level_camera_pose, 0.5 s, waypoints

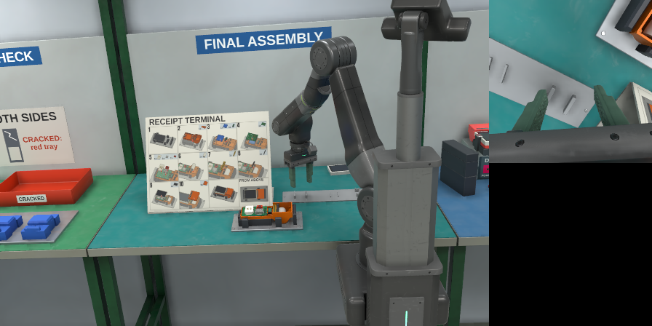R 147 753 1746, 0 100 -1, -87 -1 -48, 59. Base. Camera 840, -3 36 93, 100 7 0
R537688687500600499413499452059 B500500500

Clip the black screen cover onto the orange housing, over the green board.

R562693723501600499458500409086
